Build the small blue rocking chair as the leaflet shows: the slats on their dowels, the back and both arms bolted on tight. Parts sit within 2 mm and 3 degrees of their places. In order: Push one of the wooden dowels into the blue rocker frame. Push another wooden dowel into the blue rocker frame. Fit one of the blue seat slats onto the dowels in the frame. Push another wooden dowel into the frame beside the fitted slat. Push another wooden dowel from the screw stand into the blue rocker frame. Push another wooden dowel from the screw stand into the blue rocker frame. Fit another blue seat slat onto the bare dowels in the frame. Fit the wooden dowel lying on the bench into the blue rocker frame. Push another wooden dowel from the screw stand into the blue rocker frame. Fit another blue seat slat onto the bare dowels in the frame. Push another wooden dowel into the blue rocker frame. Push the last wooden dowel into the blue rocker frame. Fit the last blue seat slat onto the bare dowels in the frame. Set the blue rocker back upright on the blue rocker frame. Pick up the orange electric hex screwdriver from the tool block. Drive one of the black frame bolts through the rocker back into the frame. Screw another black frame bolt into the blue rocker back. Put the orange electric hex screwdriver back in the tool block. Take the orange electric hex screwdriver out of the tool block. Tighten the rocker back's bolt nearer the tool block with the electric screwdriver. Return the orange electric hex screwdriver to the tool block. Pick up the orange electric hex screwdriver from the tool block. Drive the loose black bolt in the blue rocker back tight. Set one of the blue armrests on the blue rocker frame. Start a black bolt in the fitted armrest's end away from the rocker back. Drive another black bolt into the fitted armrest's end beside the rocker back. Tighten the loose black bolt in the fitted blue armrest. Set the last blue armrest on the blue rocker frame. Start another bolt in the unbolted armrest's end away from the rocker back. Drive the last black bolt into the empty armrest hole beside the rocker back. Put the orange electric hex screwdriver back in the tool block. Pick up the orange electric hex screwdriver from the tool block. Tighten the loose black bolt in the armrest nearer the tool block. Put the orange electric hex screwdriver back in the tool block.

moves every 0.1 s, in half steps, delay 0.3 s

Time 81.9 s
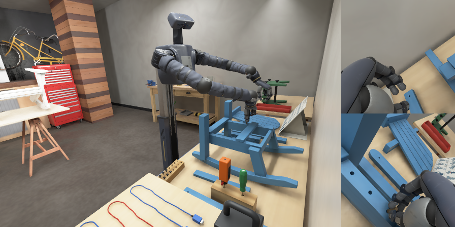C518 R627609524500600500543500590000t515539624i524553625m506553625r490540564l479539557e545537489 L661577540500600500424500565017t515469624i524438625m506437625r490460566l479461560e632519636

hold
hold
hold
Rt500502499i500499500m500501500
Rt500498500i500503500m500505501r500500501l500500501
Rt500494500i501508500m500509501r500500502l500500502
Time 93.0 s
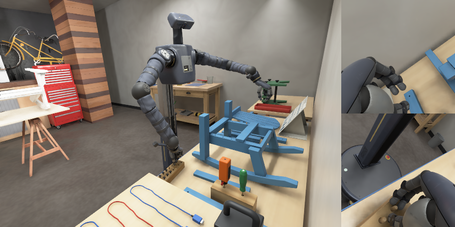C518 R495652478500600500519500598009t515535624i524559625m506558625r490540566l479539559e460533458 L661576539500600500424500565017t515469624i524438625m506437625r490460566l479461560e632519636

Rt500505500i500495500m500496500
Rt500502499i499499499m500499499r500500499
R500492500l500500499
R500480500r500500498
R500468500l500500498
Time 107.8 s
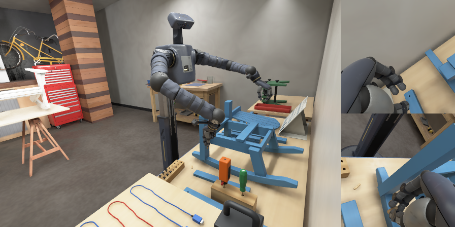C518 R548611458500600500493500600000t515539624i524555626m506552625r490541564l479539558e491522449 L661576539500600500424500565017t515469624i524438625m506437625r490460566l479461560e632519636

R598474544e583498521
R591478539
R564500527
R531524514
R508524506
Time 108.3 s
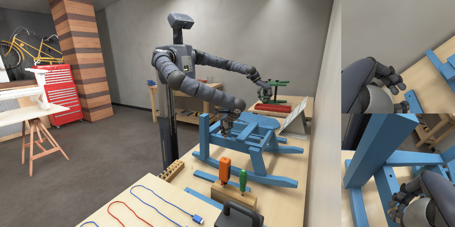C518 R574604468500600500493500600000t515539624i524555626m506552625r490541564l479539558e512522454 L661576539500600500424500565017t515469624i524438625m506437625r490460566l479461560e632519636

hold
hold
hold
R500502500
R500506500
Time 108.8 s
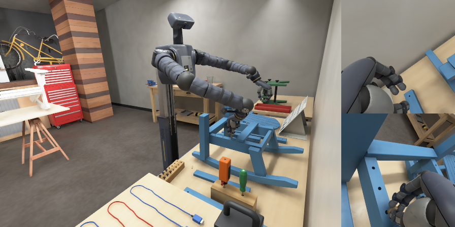C518 R581607471500600500493500600000t515539624i524555626m506552625r490541564l479539558e517525457 L661576539500600500424500565017t515469624i524438625m506437625r490460566l479461560e632519636

R500508500
R500508500
R500506500
R500506500
R500506500
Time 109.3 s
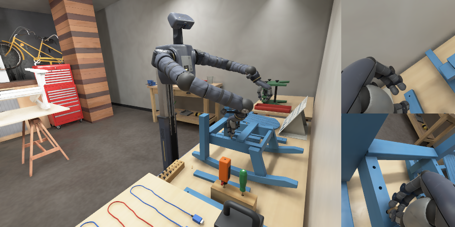C518 R581608471500600500493500600000t515539624i524555626m506552625r490541564l479539558e517526457 L661577539500600500424500565017t515469624i524438625m506437625r490460566l479461560e632519636

hold
R500504500
hold
hold
hold
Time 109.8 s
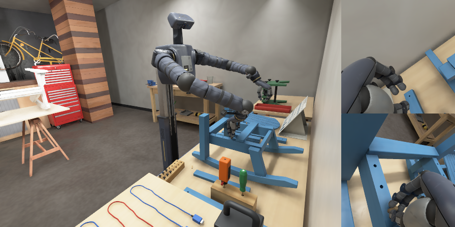C518 R581609471500600500493500600000t515539624i524555626m506552625r490541564l479539558e518527458 L661576539500600500424500565017t515469624i524438625m506437625r490460566l479461560e632519636

Rt500501500i500499500
Rt500501500i500500501
Rt500498500i500502500m500502500
Rt500497500i500503500m500503500
Rt500496500i500505499m500505500
Rt500494500i500507499m500510500r500500501
Ri500505499l500500501
Ri500503500r500500502
Rl500500501
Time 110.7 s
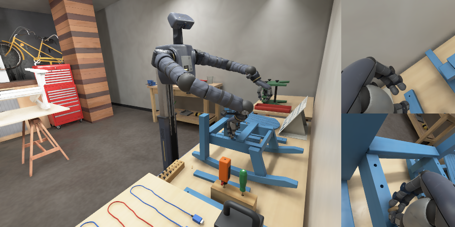C518 R581609471500600500493500600007t515536624i524559626m506555625r490541564l479539558e518527458 L661577539500600500424500565017t515469624i524438625m506437625r490460566l479461560e632519636

Rl500500501
R499492501
R499478501t500499500
R500470506
R499474518
R497486523
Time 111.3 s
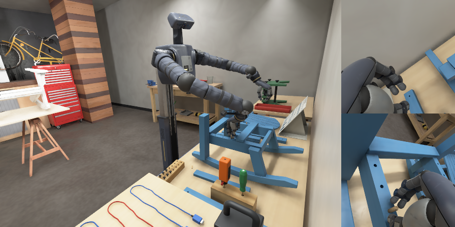C518 R581608471500600500493500600016t515532624i524563625m506563625r490541566l479539559e517526457 L661577539500600500424500565017t515469624i524438625m506437625r490460566l479461560e632519636

R499498518
R500506511
R500512506
R500516500
R500520500e508506506
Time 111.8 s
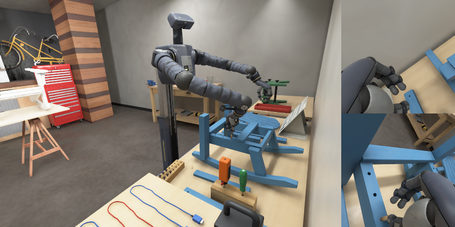C518 R581604475500600500493500600017t515531624i524563625m506563625r490541566l479539559e515525456 L661576540500600500424500565017t515469624i524438625m506437625r490460566l479461560e632519636

R499526501e510508507
R499532501
R497536500
R496542501
R497548503
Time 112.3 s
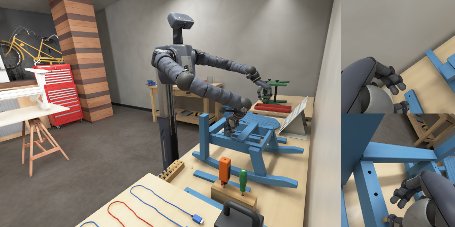C518 R581608476500600499493501600017t515531624i524563625m506563625r490541566l479539559e517526457 L661576540500600500424500565017t515469624i524438625m506437625r490460566l479461560e632519636

R497554503t499498502
R494552503
R493548504
R493538504t497496503
R493522504
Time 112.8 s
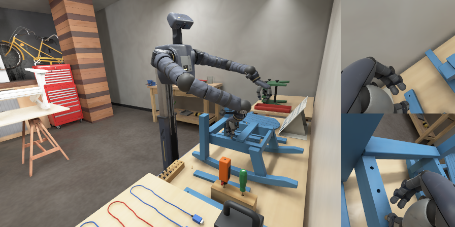C518 R581611475501600498494502600015t517533623i524563625m506563625r490541566l479539559e518527459 L660576540500600500424500565017t515469624i524438625m506437625r490460566l479461560e632519636

R496502501t498496502
R499478501e494486492
R500460500504500501500e493476487
R499454501t500500499e493476487
R496470501t501501499
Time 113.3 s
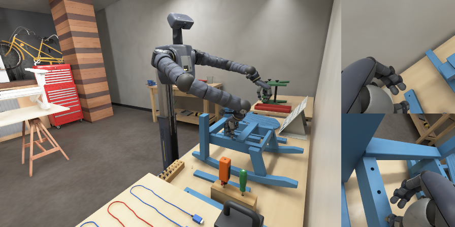C518 R581610476500600498493502600017t514531625i524563625m506563625r490541566l479539559e516526457 L661577540500600500424500565017t515469624i524438625m506437625r490460566l479461560e632519636

R499486501t501502499
hold
hold
hold
B500500498
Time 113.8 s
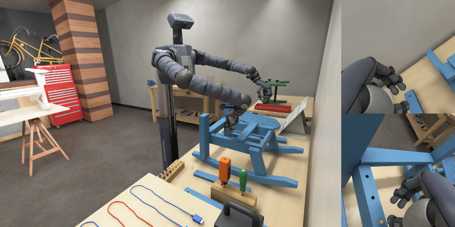C518 R580602476500600500493500600018t515531625i524563625m506563625r490541566l479539559e515523455 L661576540500600500424500565017t515469624i524438625m506437625r490460566l479461560e632519636

B500500492
B500500482
B500500472
R497502497 L499500496 B500500462
B500500454
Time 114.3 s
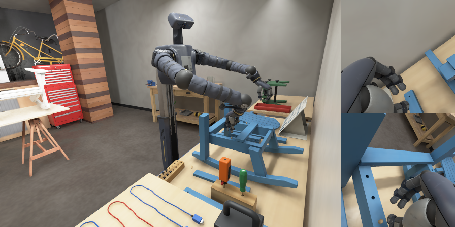C518 R579602475500600500494500600017t515531624i524563625m506563625r490541566l479539559e512523455 L660576538500600500425500566017t515469624i524438625m506437625r490460566l479461560e633519633

R497500497 L497500497 B500500446
B500500440
R497500500 L499500499 B500500434
B500500428
L499498499500502500500 B500500423
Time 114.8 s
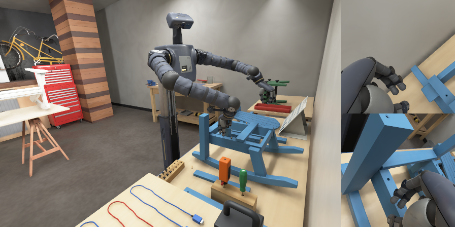C518 R561602464500600500510500599017t515531624i524563625m506563625r490541566l479539559e490523456 L651577513500600500437500577017t515469624i524438625m506437625r490460566l479461560e640519609

B500500420
B500500418
B500500417
L499500501 B500500416
B500500417
